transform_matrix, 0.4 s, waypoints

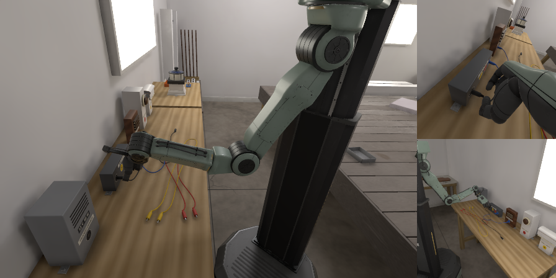R 466 -498 59, 26 -23 -94, -69 -73 -1, 9, tips 20 36 128, 24 75 131, 8 54 79, -14 50 71. Base. Camera 784 193 627, -67 -57 -49, -66 75 4
matrix: 0.678 -0.686 0.264 0.466 -0.645 -0.728 -0.233 -0.498 0.352 -0.012 -0.936 0.059; gripper: 0.009; thumb: 0.020 0.036 0.128; index: 0.024 0.075 0.131; middle: 0.008 0.054 0.079; ring: -0.014 0.050 0.071
base: 0.000 0.000 0.000

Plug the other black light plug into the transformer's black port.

matrix: 0.682 -0.683 0.262 0.452 -0.640 -0.731 -0.238 -0.484 0.354 -0.005 -0.935 0.066; gripper: 0.012; thumb: 0.022 0.035 0.128; index: 0.023 0.078 0.130; middle: 0.008 0.053 0.088; ring: -0.014 0.049 0.080
base: 0.000 0.000 0.001
